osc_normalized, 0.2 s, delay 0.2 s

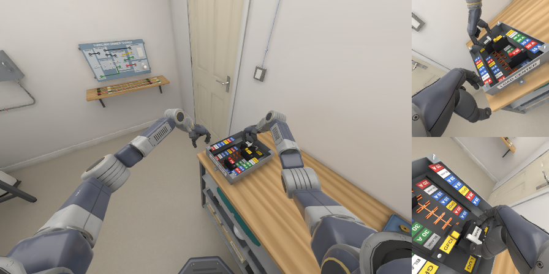R 687 -294 86, -8 -9 -99, 84 53 -12, 42, tips 15 16 124, 24 74 125, 6 73 125, -10 43 57, -22 42 51. L 640 -6 139, 0 0 -100, -48 88 0, 53, tips 15 -13 124, 24 -80 125, 7 -81 126, -10 -41 66, -21 -39 59. Base. Head -3 43. Camera 118 -5 674, 73 -4 -68, -5 -100 0

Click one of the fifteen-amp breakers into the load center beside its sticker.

[0.000, 0.000, 0.000, 0.000, 0.000, 0.000, -0.11, 0.000, 0.000, 0.000, 0.000, 0.000, 0.000, 0.000, 0.000, 0.000, 0.001, -0.015, 0.016, 0.005, -0.005, 0.019, 0.000, 0.000, 0.000, 0.000, 0.000, 0.000, -0.11, 0.000, 0.000, 0.000, 0.000, 0.000, 0.000, 0.000, 0.000, 0.000, 0.000, 0.000, 0.000, 0.000, 0.000, 0.000, 0.000, 0.000, 0.000, 0.000, 0.000]
